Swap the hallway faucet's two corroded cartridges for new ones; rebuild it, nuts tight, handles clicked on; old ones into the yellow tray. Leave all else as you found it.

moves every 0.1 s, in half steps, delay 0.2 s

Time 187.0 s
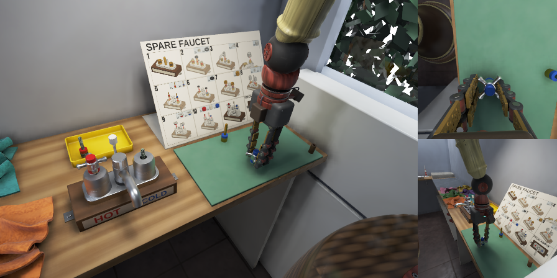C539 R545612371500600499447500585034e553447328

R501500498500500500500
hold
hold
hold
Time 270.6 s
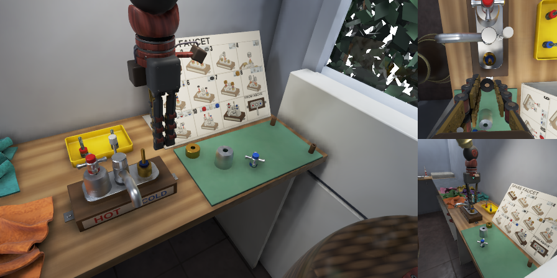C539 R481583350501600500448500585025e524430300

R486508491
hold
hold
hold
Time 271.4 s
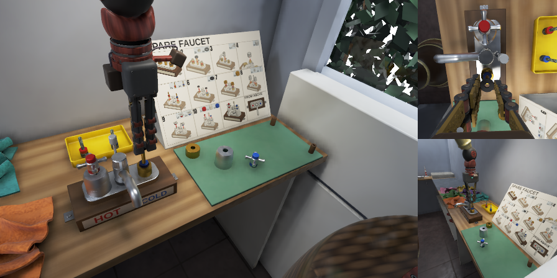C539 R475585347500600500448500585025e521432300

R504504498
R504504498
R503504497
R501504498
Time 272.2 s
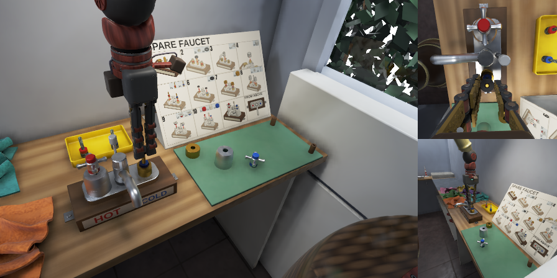C539 R475588348500600500448500585025e519434302

R504508498
R501508498
R501508498
R501508498
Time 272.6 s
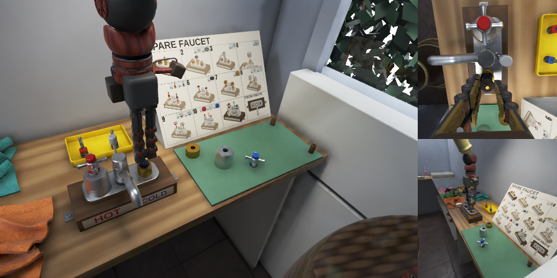C539 R475590347500600500448500585025e519435303

R504508498
R504508498
R504508498
R503508497
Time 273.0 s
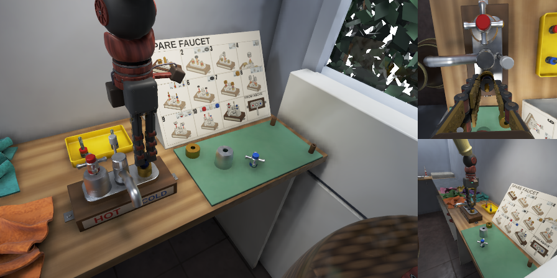C539 R475593348500600500448500585025e517437304

R501508498
R501508498
R501506498
R504502498
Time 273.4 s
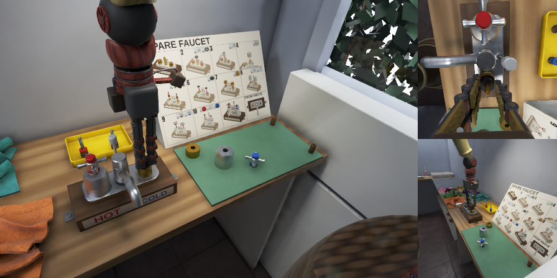C539 R475595347500600500448500585025e517438304

hold
R504498498
hold
R501498498500500500511
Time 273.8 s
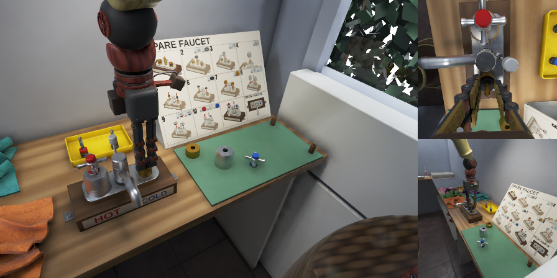C539 R475596347500600500448500585025e516439305

hold
R501498498500498500500
hold
R503498497500500500500
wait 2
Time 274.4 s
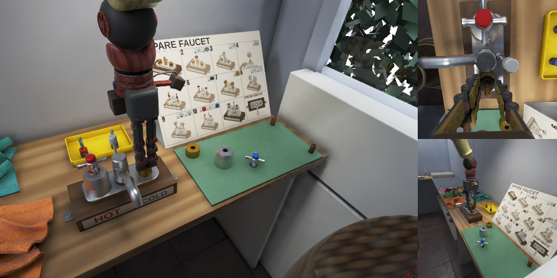C539 R475597347500600500447500585028e516439305

R503496500
hold
hold
hold
R503478497
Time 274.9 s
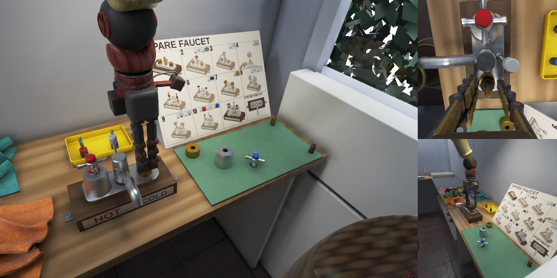C539 R475597348500600500447500585036e516439305

R503460497
R501442498
R504440498500500500515
R507444503
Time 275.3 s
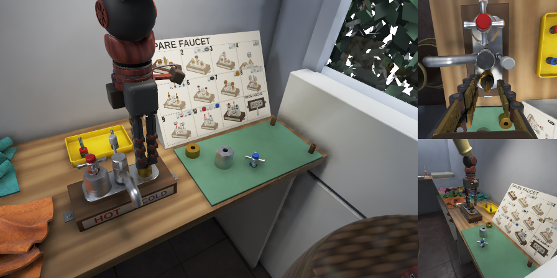C539 R475592347500600500447500585036e518437303

R514456511
R525476526
R537498540
R548522555
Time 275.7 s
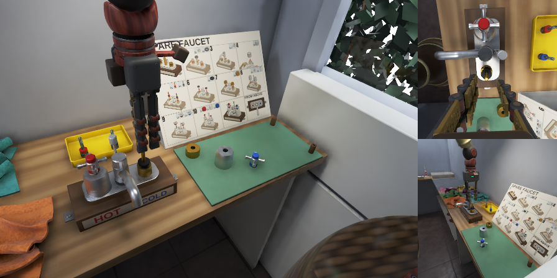C539 R477582350500600500447500585039e523430300

R555538563
R558550565
R558554562
R553556558
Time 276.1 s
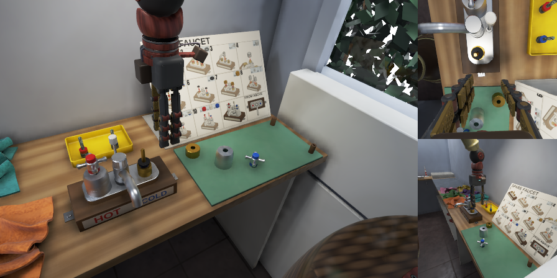C539 R488589363500600499447500585051e526436310

R548554555
R545548547
R537540540
R529534528
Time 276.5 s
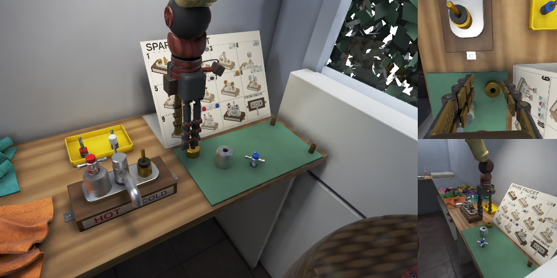C539 R497600373500600499447500585051e528443319

R520526519
R511514509
hold
hold
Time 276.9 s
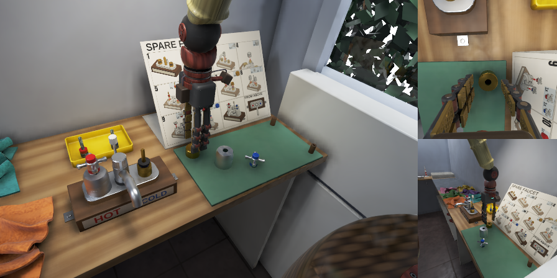C539 R502607379500600500447500585051e529450326

hold
R503512500
R503528500
R504534498
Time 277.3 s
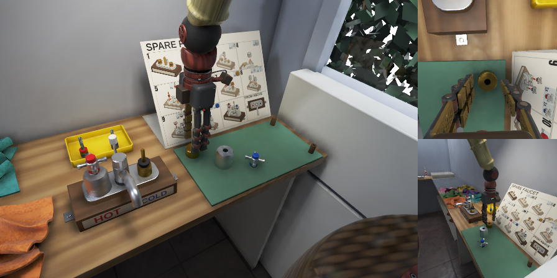C539 R502608379500600500447500585051e529451326

R501524498500500500481
R501512498
hold
hold
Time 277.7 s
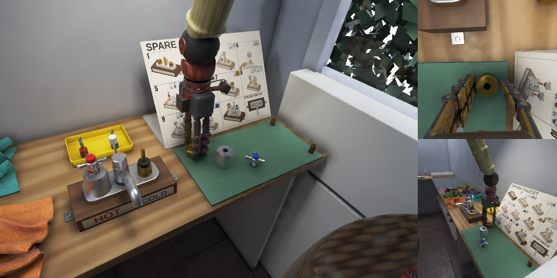C539 R502614379500600500447500585051e528454328

hold
hold
hold
hold
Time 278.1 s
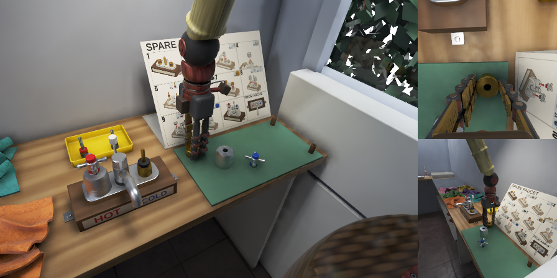C539 R502614379500600500447500585040e528455329

hold
hold
R503478500500498500490
R501456498500494500500
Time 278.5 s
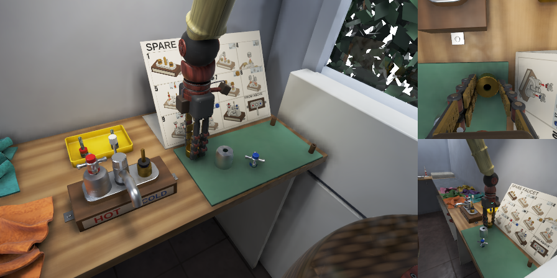C539 R502614379500600500447500585039e528455329

R498430493500486500500
R493418484500476500500
R485414475500468500500
R476420465500464500500
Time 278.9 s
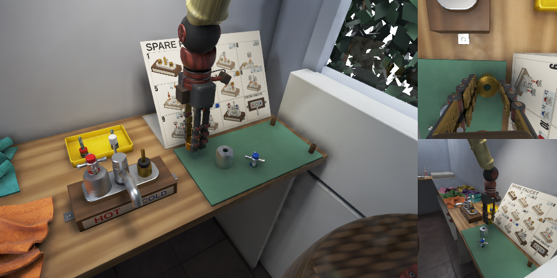C539 R501603378500600500439500579039e530446323

R468432456500464500500
R462442451498464499500
R459454446498466499500
R456462443500466500500
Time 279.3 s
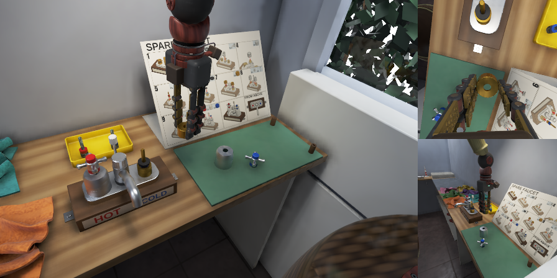C539 R496590371500600501423499564039e530438316

R455468441499464502500
R455474441499464502500
R459482443497464500500
R460488447500464500500
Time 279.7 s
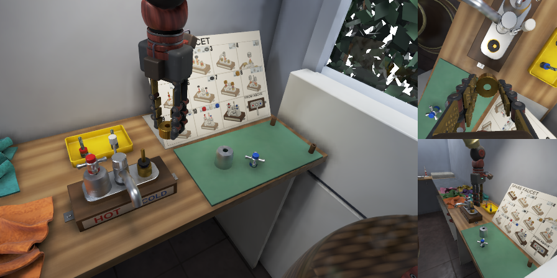C539 R486583360500600501409500543039e527432306

R466494457499464502500
R473500463499464502500
R485508475499468502500
R491514485500472500500
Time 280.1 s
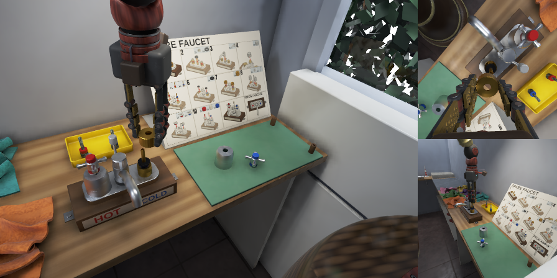C539 R477582349500600500401500515039e523430300

R498522493500482500500
R501526496
R504516498
R503502500
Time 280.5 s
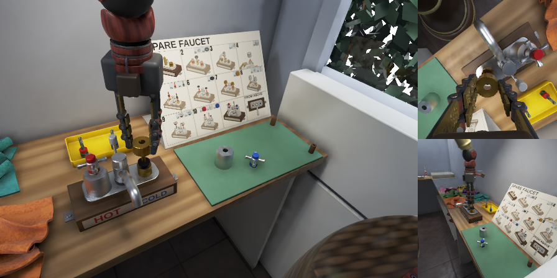C539 R475587347500600500400500501039e520433301

hold
R503496497
hold
R501500498
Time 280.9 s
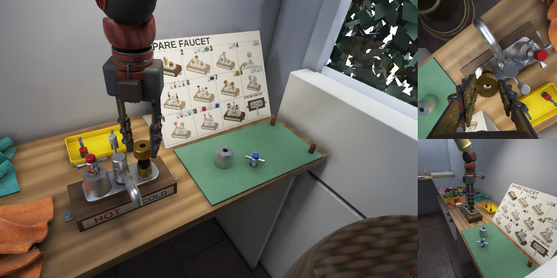C539 R475587347500600500400500501039e520433301

R501502498
R503504500
R503504500
R503502500
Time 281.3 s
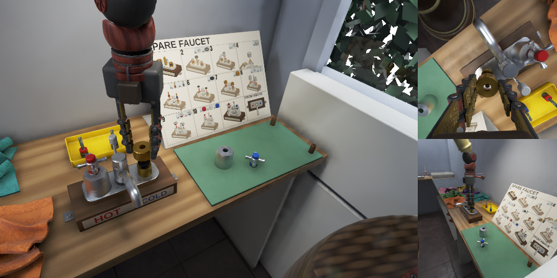C539 R475588347500600500400500501039e519434301

R503502497
R503504497
R501506498
R501506498
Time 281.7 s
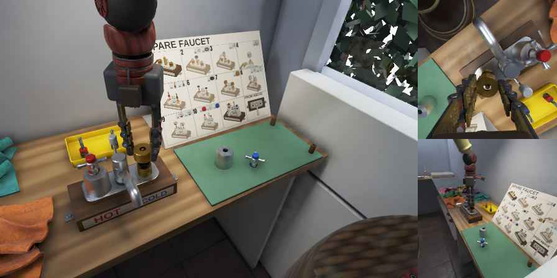C539 R475590347500600500400500501039e519435302

R503506500
R504506498
R504506498
R503506497
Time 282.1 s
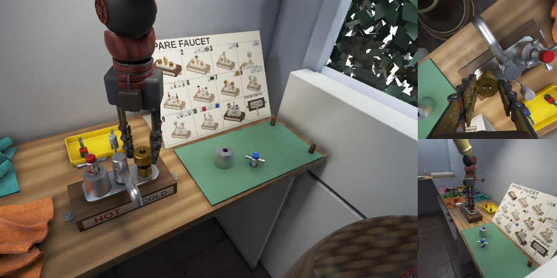C539 R475592347500600500400500501039e518436303

R503506497
R503506497
R503506500
R503506500
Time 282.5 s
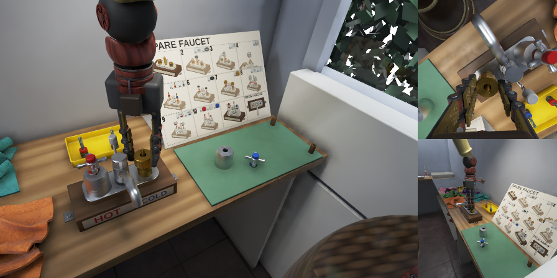C539 R475594347500600500400500501039e517438304

R501504498
R503502497
hold
hold
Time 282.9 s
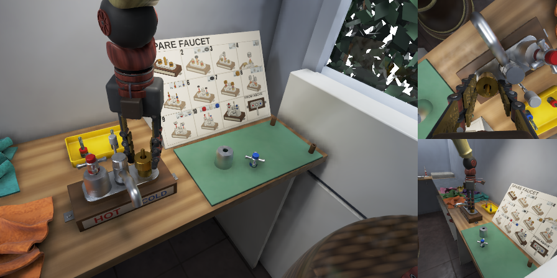C539 R475596347500600500400500501039e516439305

R503496497500546500500
R503496497499592502500
R503496497499614502500
R503496497499614502500
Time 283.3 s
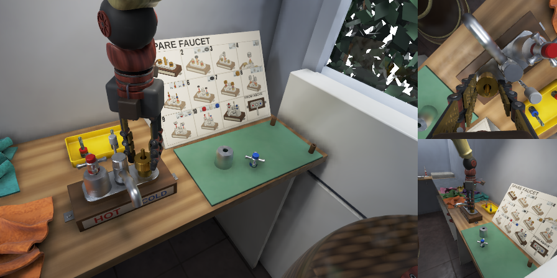C539 R475596348500600500402500522039e516439305

R503496497499614502500
R503496497499614502510
R503496497500614503507
R503496497500608503500
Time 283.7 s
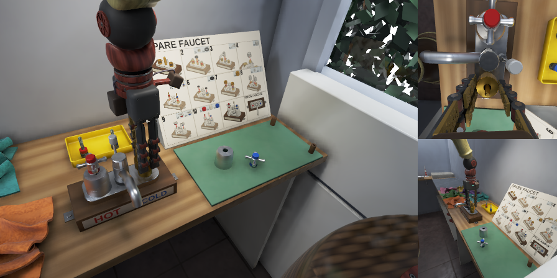C539 R475596348501600500457500590039e516439305

R503496497500570503500
R503498497500520500500
R503498500500460500500
R503498500500414500500
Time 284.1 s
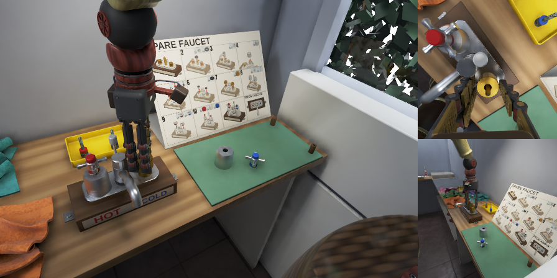C539 R475596347500600500505500600046e516439305

R503496500500390500500
R501496498500386500500
R501496498500386500500
R503496497500386500486
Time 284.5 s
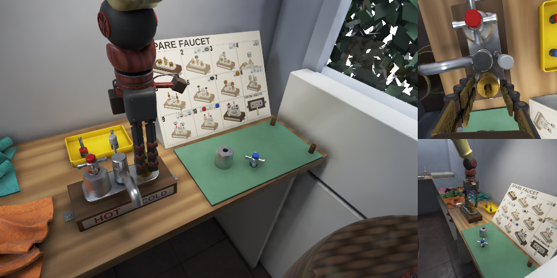C539 R475596347500600500449500586046e516439305

R503496497500386500500
R503496500500392500500
R503496500502430501500
R501496498502480501500
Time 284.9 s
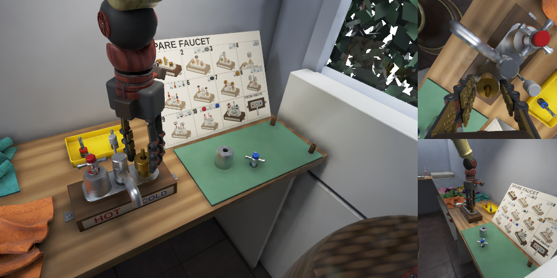C539 R475596347500600500403500522046e516439305

R503496497500542500500
R503496497500588500500
R503496497500610500500
R503496497499614502500
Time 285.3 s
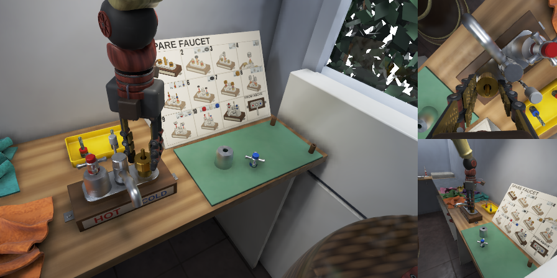C539 R475596347500600500405500531040e516439305

R503496497499614502490
R503496497499614502510
R503496497500614500506
R503496497500608500500
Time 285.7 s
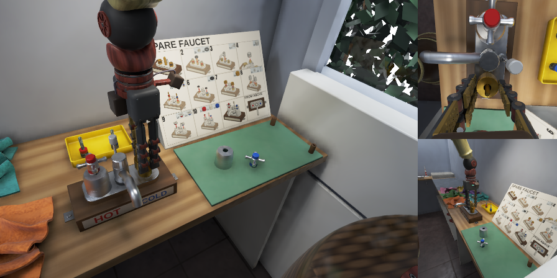C539 R475596347500600500448500586039e516439305

R503496497500570503500
R503496497500520503500
R504496498500458500500
R503498500501414498500
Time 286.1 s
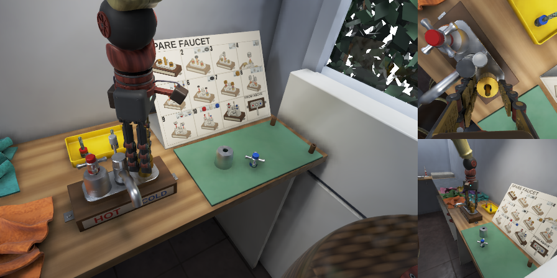C539 R475596347500600500506500600046e516439305

R502498501500390500500
R501496498500386500500
R501496498500386500500
R503496497500386500487
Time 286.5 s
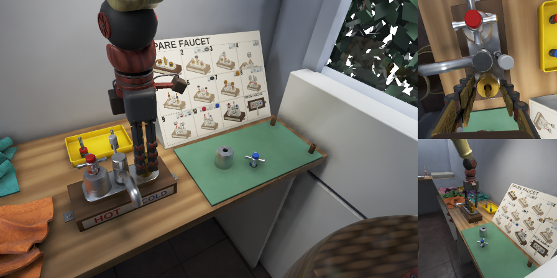C539 R475597347500600500441500580046e516439305

R503496497501386498500
R504496498501392498500
R501498498500430500500
R503498500499480502500
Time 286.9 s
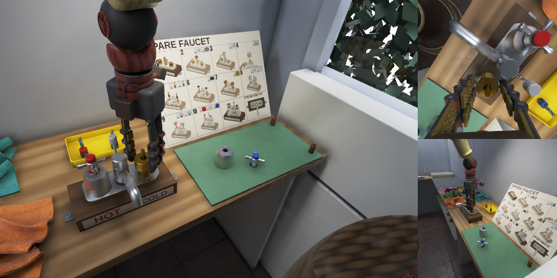C539 R475596347500600500401500513044e516439305

R503496500500542500500
R503496500502588501500
R504496498502612501500
R504496498500614503490
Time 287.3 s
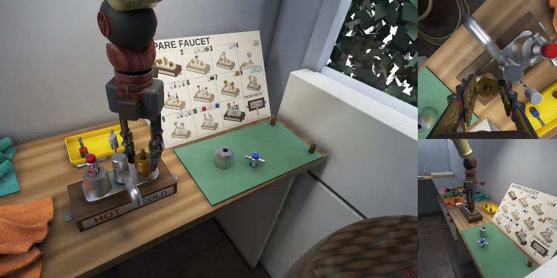C539 R475597347500600500405500531040e516439305

R504496498499614502500
R504496498499614502510
R504496498500616500506
R504496498500608500500
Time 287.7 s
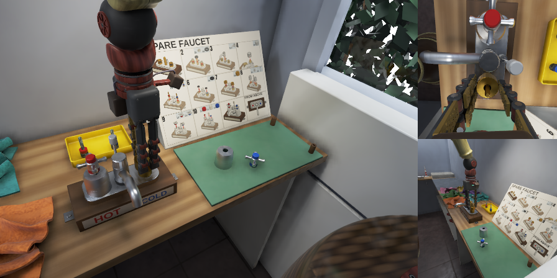C539 R475597347500600500457500590039e516439305

R504496498500570500500
R503496497502520501500
R501498498502458501500
R501498498500412500500
